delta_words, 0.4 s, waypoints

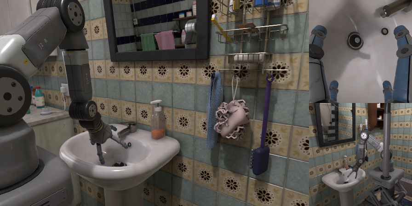R -189 322 729, 16 78 60, 96 0 -27, 126, tips 0 -73 123, 73 0 123, 0 73 123, -73 0 123. Camera 1142, 0 21 98, 100 2 0

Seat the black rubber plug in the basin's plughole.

R left 4 up 19 near 14 tipaway 0t500500500i499500500m500500500r501500500
